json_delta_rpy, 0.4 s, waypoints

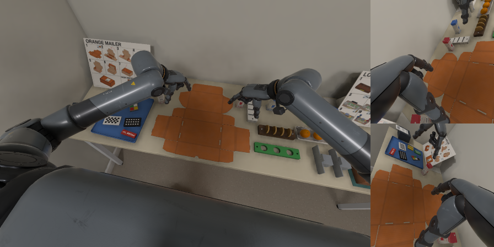R 526 -143 303, 1 0 -100, 50 87 0, 71, tips 17 -13 122, 29 105 124, 6 44 75, -13 40 67. L 539 137 303, 0 0 -100, -82 58 0, 71, tips 17 13 122, 29 -105 124, 6 -44 75, -13 -40 67. Base. Camera 115 14 814, 49 10 -87, 21 -98 0

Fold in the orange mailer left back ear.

{"right": {"position": {"x": 0.1, "y": 0.1, "z": -101.0}, "thumb": {"thumb_x": 0.0, "thumb_y": 0.3, "thumb_z": 0.1}, "index": {"index_x": 0.1, "index_y": 0.0, "index_z": 0.0}, "middle": {"middle_x": 0.0, "middle_y": 0.1, "middle_z": -0.7}, "ring": {"ring_x": 0.2, "ring_y": 0.0, "ring_z": -0.1}}, "left": {"position": {"x": 0.3, "y": -0.1, "z": -101.1}, "rotation": {"roll": 0.0, "pitch": -0.1, "yaw": 0.0}, "thumb": {"thumb_x": 0.0, "thumb_y": -0.3, "thumb_z": 0.1}, "index": {"index_x": 0.1, "index_y": 0.0, "index_z": 0.0}, "middle": {"middle_x": 0.0, "middle_y": -0.4, "middle_z": 0.1}, "ring": {"ring_x": 0.2, "ring_y": 0.8, "ring_z": 0.6}}}
